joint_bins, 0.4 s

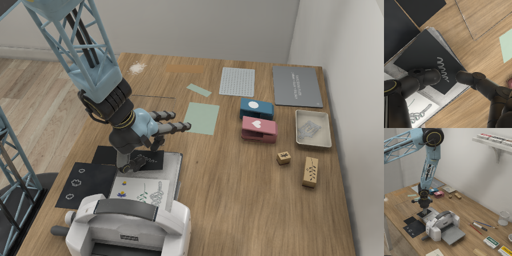R joints 35 62 22 130 6 -14 -84, 516 -25 827, 17 25 -95, 57 77 31, 24, tips 0 -25 158, 30 125 157, 0 23 160, -30 124 157. Torso joints 691. Camera 735 -637 1557, -12 70 -70, 99 15 -1

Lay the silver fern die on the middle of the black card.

128 128 128 128 128 128 128 40 128 128 128 128 128 128 128 128 128 128 128 128 128
